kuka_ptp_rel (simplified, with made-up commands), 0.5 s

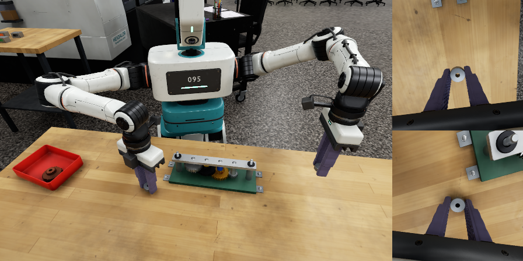R joints 109 40 -100 98 -76 91 -82, 469 -184 15, 0 0 -100, 66 75 0, 29. L joints 129 38 -126 73 121 -90 99, 534 309 95, 0 0 -100, -96 28 0, 28. Torso joints 216. Base. Camera 923 -80 568, -79 8 -61, 12 99 -2

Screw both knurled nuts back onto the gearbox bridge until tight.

R: PTP_REL {A1 0.75, A2 -0.34, A3 0.55, A4 -0.33, A5 0.67, A6 1.12, A7 -0.35}
R: GRIP(0.0)
L: PTP_REL {A1 0.66, A2 -1.25, A3 1.35, A4 3.11, A5 0.66, A6 0.28, A7 4.31}
L: GRIP(0.0)
